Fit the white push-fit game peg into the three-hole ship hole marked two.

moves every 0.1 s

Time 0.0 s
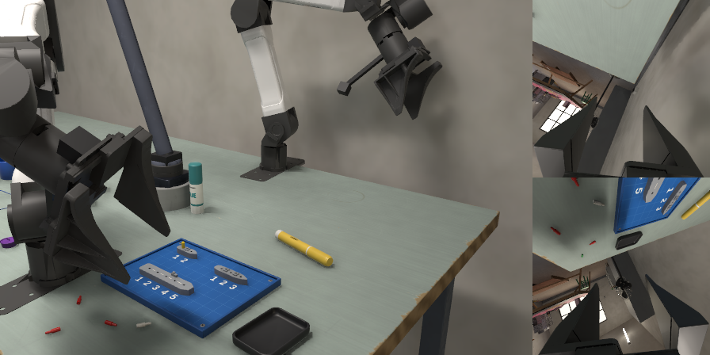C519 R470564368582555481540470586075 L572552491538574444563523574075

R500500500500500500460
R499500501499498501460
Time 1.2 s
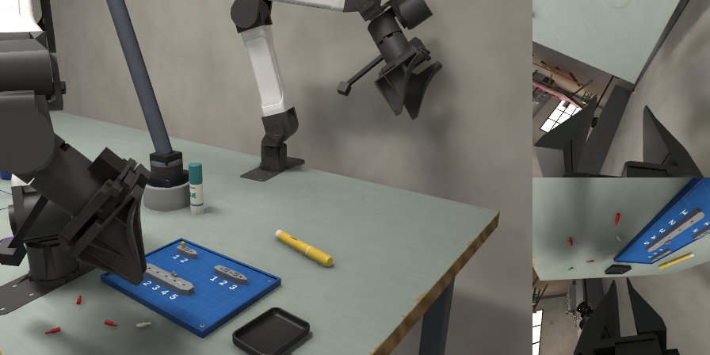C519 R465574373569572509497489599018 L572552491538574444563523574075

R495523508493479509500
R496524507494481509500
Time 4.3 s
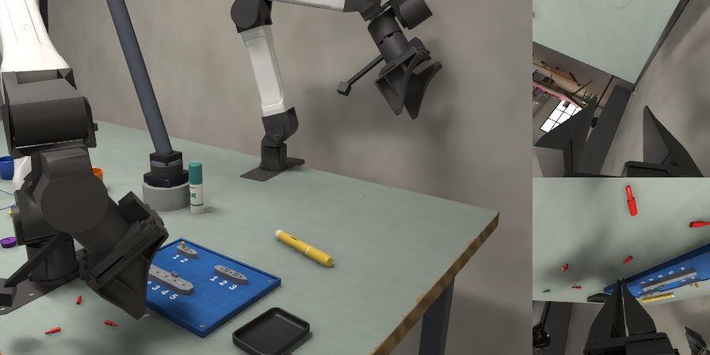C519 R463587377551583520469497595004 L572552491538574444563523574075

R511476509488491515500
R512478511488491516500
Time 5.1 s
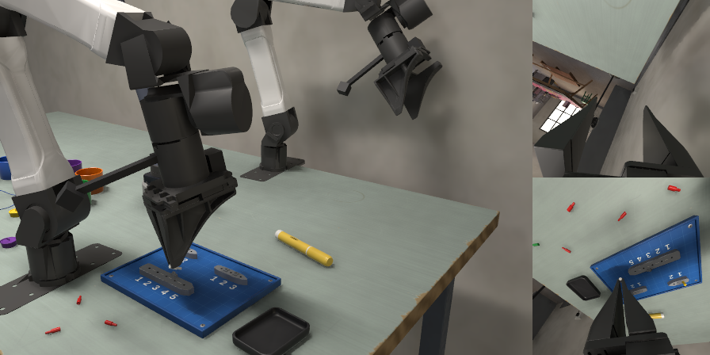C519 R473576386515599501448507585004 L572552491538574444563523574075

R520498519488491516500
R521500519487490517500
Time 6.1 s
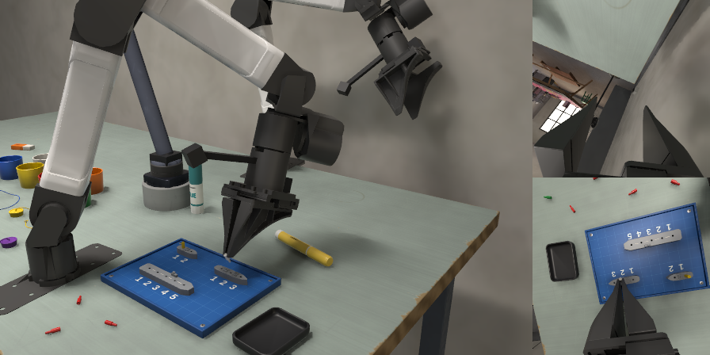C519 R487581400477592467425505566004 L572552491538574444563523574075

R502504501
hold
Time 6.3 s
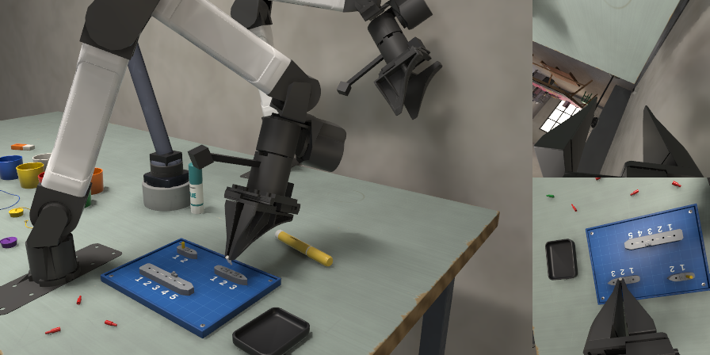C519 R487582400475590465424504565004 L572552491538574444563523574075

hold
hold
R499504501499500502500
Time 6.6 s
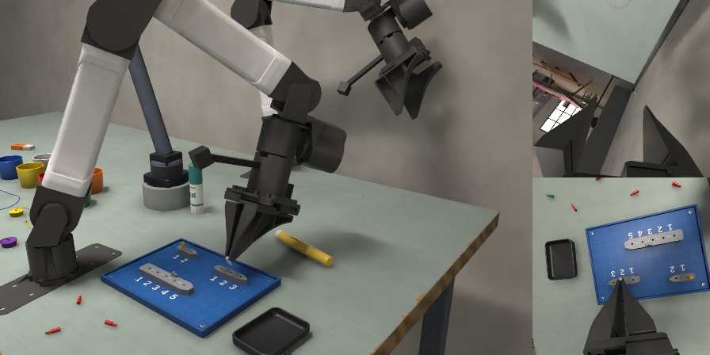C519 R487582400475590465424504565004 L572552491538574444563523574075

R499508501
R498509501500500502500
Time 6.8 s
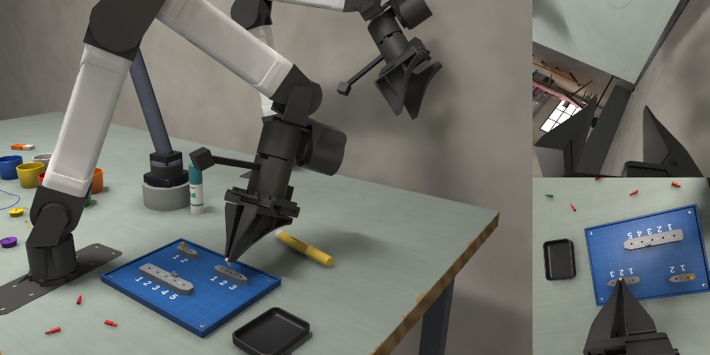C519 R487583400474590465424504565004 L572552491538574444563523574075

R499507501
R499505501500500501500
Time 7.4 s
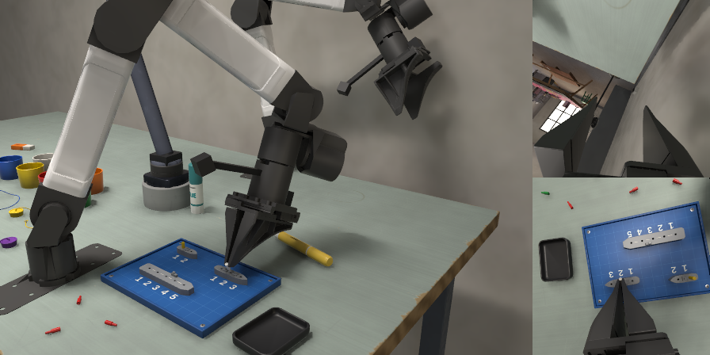C519 R487585400473590465424503565004 L572552491538574444563523574075

R500504501
R501505501500500501509
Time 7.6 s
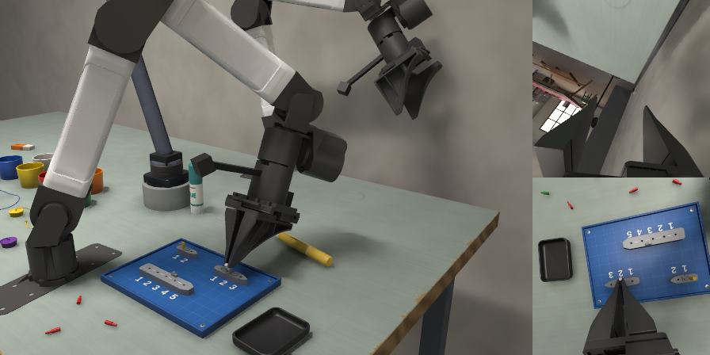C519 R487585400473590465424502565004 L572552491538574444563523574075

R501504501500500500509
hold
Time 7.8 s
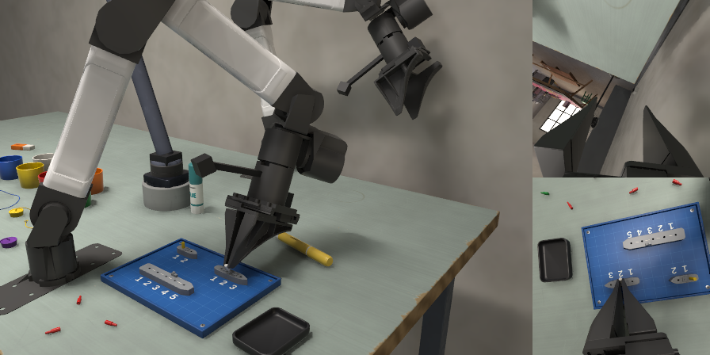C519 R487585400473589465424502565004 L572552491538574444563523574075

R501504501500500500509
hold
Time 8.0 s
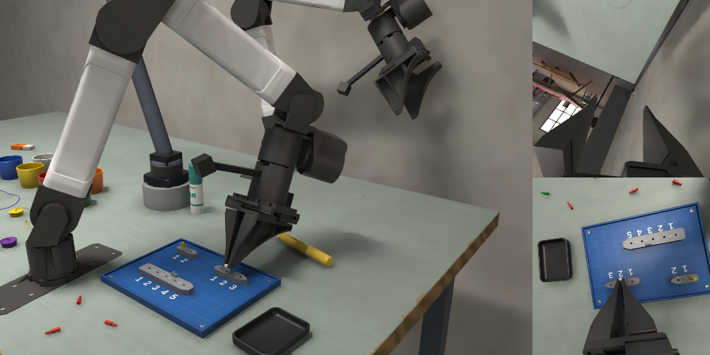C519 R487585400472589465424502565004 L572552491538574444563523574075

R502504502
R504504503501500499500
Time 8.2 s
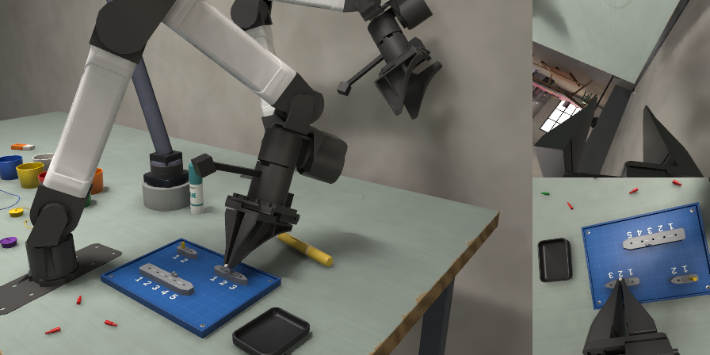C519 R487585400472589465424502565004 L572552491538574444563523574075

R507504504501500498500
hold
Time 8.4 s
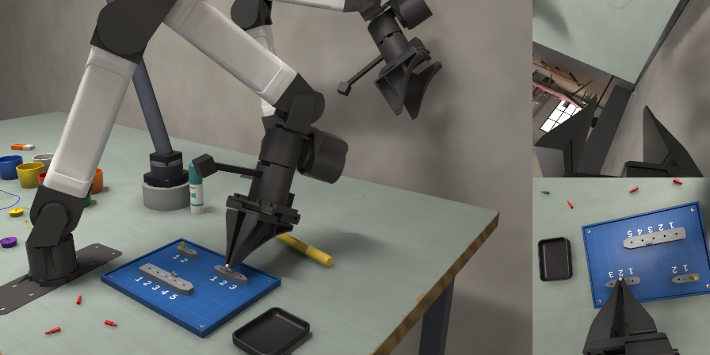C519 R487585400473589465424502565004 L572552491538574444563523574075

R506503503501500498500
R506503503501500497509
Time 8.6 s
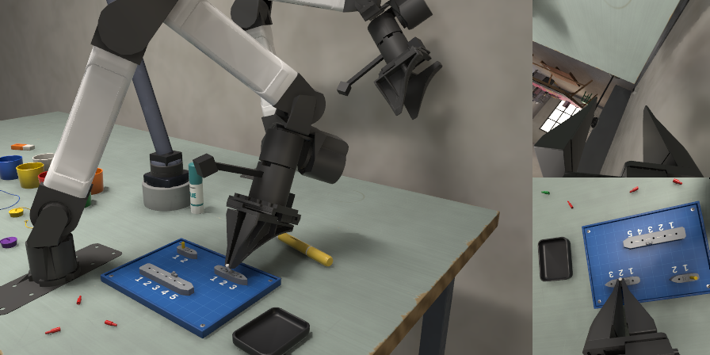C519 R487585400472589464424503565004 L572552491538574444563523574075

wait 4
R507506505503500497500
R509508508504500496500
R511509511504500495500
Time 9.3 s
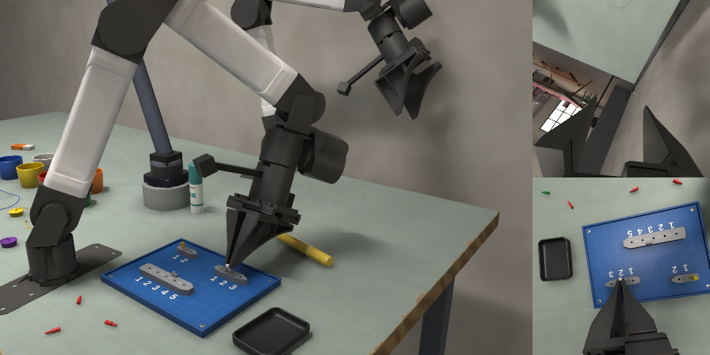C519 R487585401472589465424502565004 L572552491538574444563523574075

R513509513504501494500
R513509513
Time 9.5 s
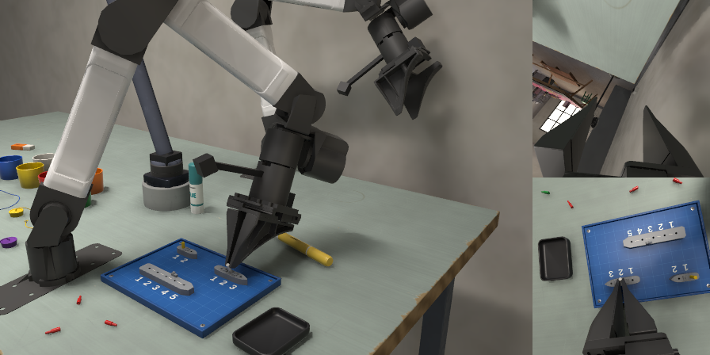C519 R488585401473590465424503565005 L572552491538574444563523574075

R513509512504500495509
R511509510504500496500
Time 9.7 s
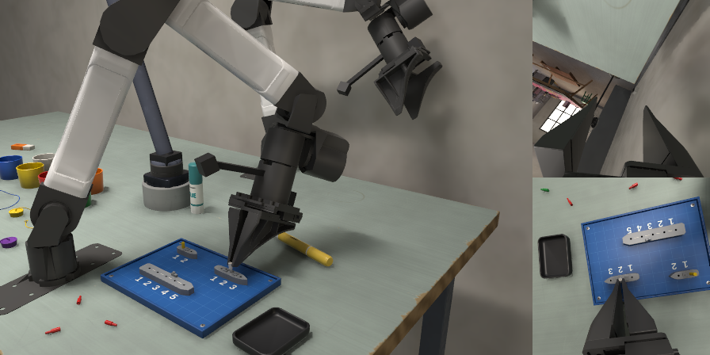C519 R488586402473590465424503565005 L572552491538574444563523574075

R510509509
R509509508504501497500
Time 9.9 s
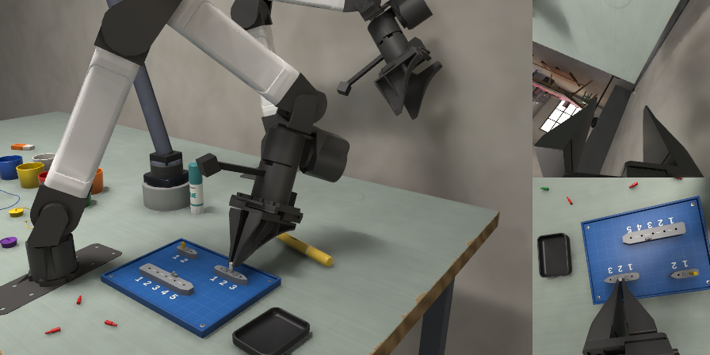C519 R488586402473590465424503565005 L572552491538574444563523574075

R508509507
hold
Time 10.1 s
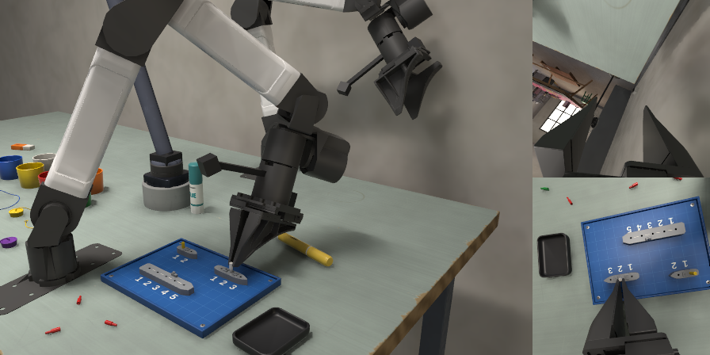C519 R488586402472589465424502565004 L572552491538574444563523574075

hold
R506514506504501497507
R505518505
R505519507506502496500
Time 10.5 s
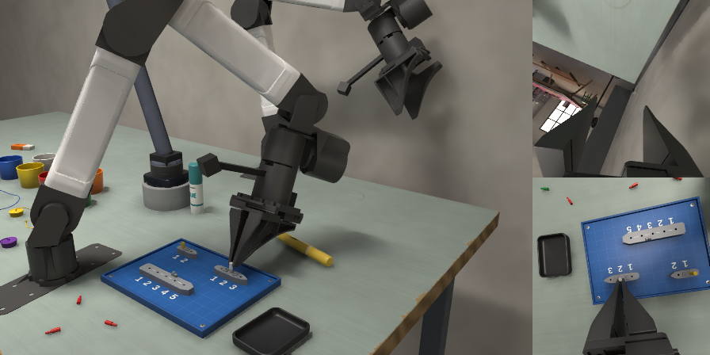C519 R489586402473589465424503565004 L572552491538574444563523574075

R506519507509502494500
R507516507510502493500
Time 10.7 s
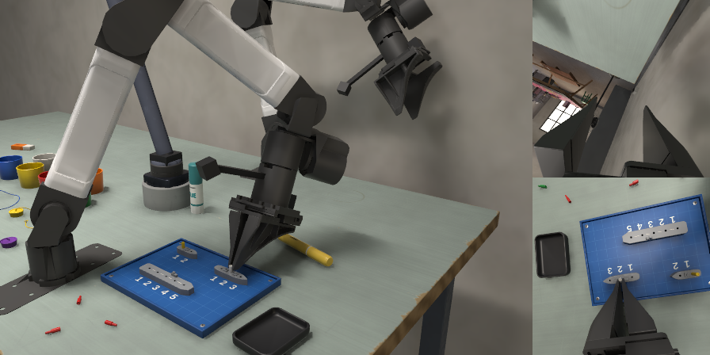C519 R488587402474590466424502566004 L572552491538574444563523574075

R507514507510502493500
R507516508507502495500
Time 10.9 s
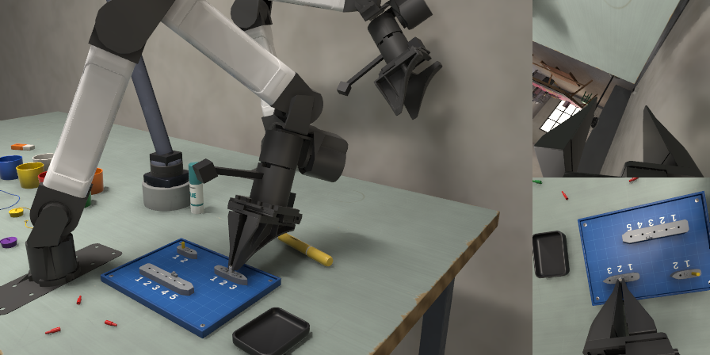C519 R488587402476592469425502566004 L572552491538574444563523574075

R507517509504502497500
hold
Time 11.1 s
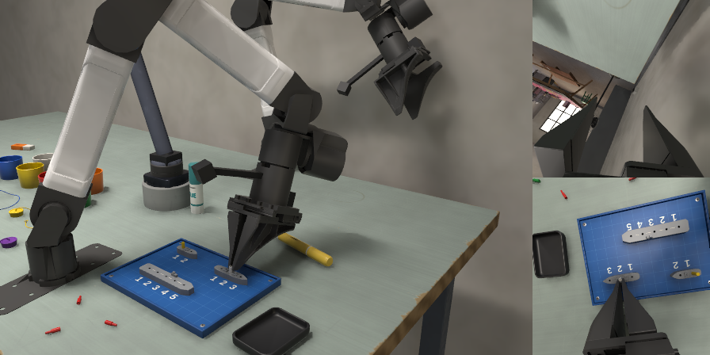C519 R489587402476592469425502566004 L572552491538574444563523574075

hold
R504510504503501499500
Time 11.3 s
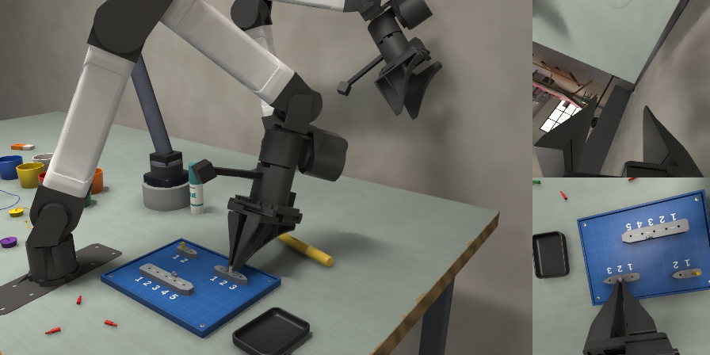C519 R488587402476592469425503566004 L572552491538574444563523574075

R502504502501500499512
R501503503
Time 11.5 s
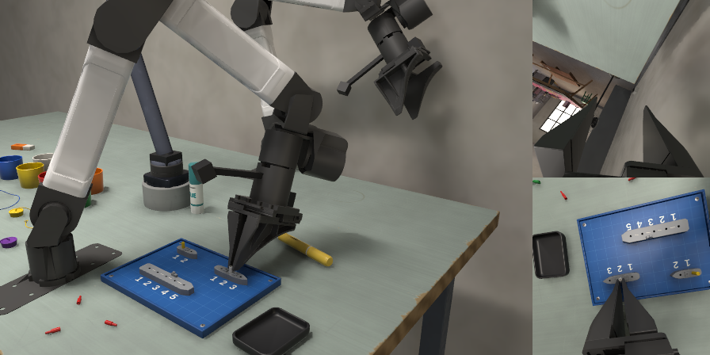C519 R488587402476592469425503566005 L572552491538574444563523574075

R500504503502501500500
hold
R500502505
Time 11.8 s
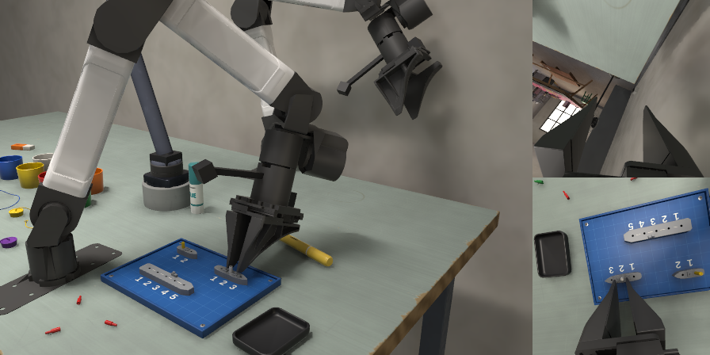C519 R489587401476592467425504566016 L572552491538574444563523574075

R499495504
R500486503502501499514
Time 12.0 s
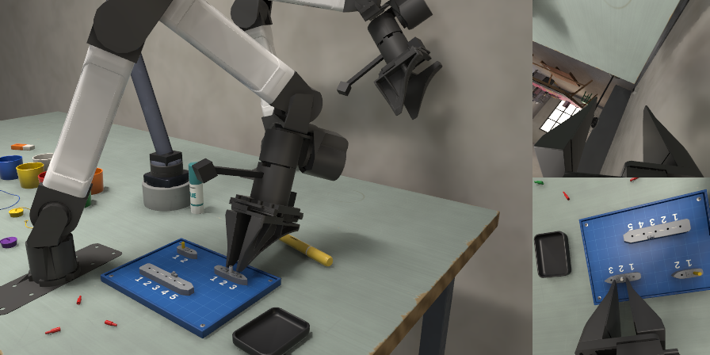C519 R489586401476592468425504566016 L572552491538574444563523574075

R502472506501500493500
R506461507501501485517
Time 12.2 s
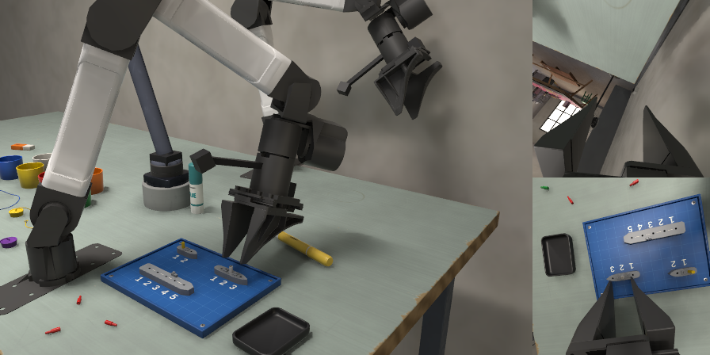C519 R489581402480592468425506566039 L572552491538574444563523574075

R507454507500500480500
R507454505500500479500
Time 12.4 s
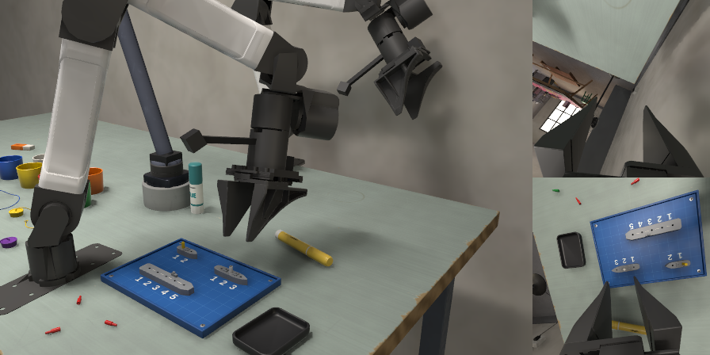C519 R490576403488594468426513566039 L572552491538574444563523574075

R504464504499500484500
R502476503499500489500
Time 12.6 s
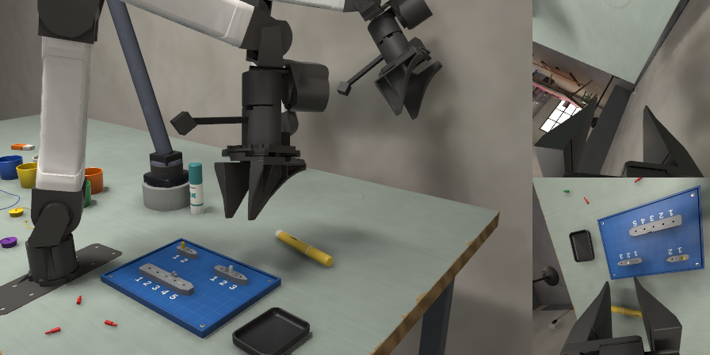C519 R491568404500595468428522566039 L572552491538574444563523574075

R501487502499500494500
R500493501
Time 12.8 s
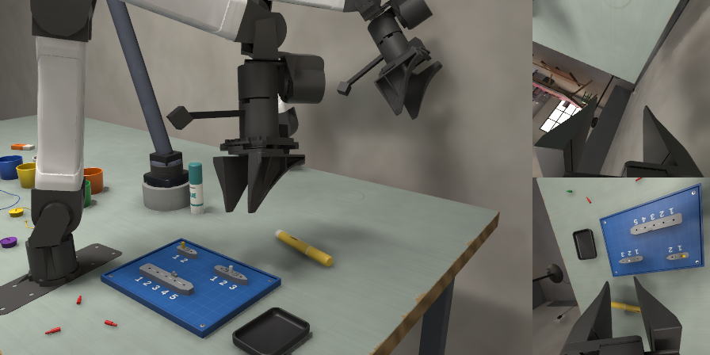C519 R491566404503595468429525566039 L572552491538574444563523574075

hold
hold
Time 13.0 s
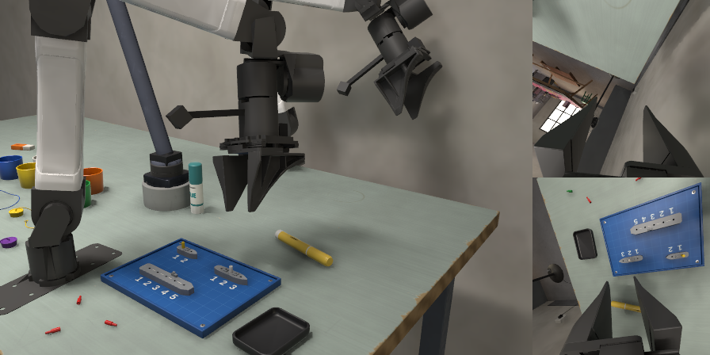C519 R491566404503595468429525566039 L572552491538574444563523574075

hold
hold
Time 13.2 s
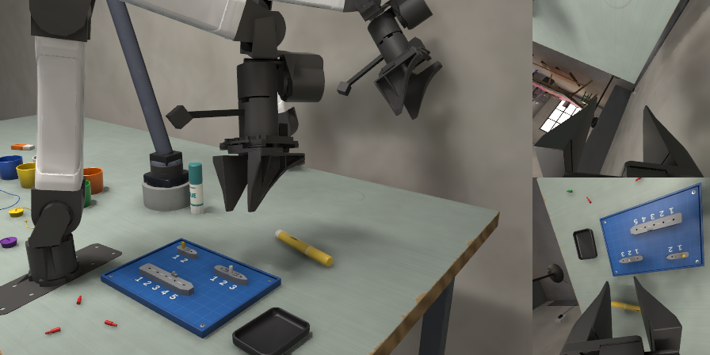C519 R491566404503595468429525566039 L572552491538574444563523574075

hold
hold
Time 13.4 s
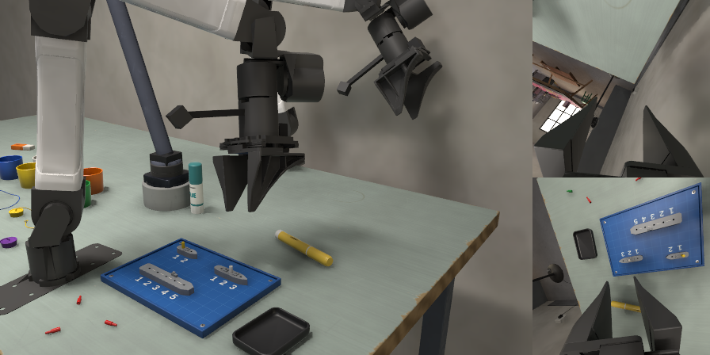C519 R491566404503595468429525566039 L572552491538574444563523574075

hold
hold
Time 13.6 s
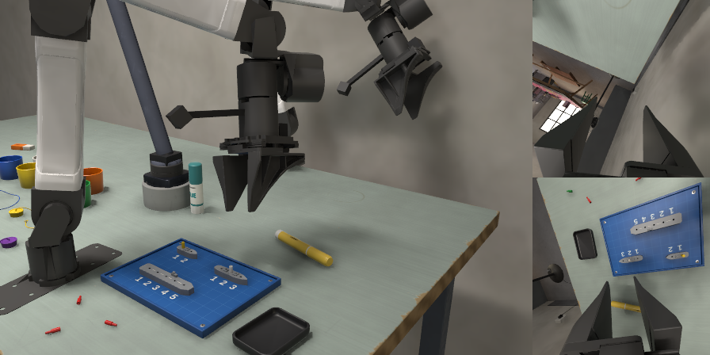C519 R491566404503595468429525566039 L572552491538574444563523574075

done
